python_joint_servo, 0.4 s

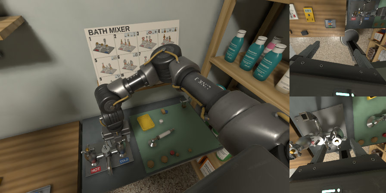R joints 89 9 -112 100 -69 -5 9, 467 -78 157, 1 0 -100, -15 -99 0, 76. L joints 153 36 -122 122 -72 45 146, 401 271 531, 0 0 -100, -39 -92 0, 110. Torso joints 924. Base. Head -27 43. Camera 124 -38 761, 65 -33 -69, -46 -89 0
right.servo_j([1.559, 0.162, -1.949, 1.750, -1.202, -0.084, 0.158])
right.gripper.move(0.076)
left.servo_j([2.662, 0.636, -2.133, 2.136, -1.260, 0.790, 2.547])
left.gripper.move(0.110)
torso.move(0.924)
base.move(0.000, 0.000, 0.000)
head.move(-0.476, 0.757)

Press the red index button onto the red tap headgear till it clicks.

right.servo_j([1.571, 0.309, -1.953, 2.019, -1.224, -0.163, 0.186])
right.gripper.move(0.038)
left.servo_j([2.659, 0.631, -2.132, 2.132, -1.259, 0.790, 2.547])
head.move(-0.474, 0.758)
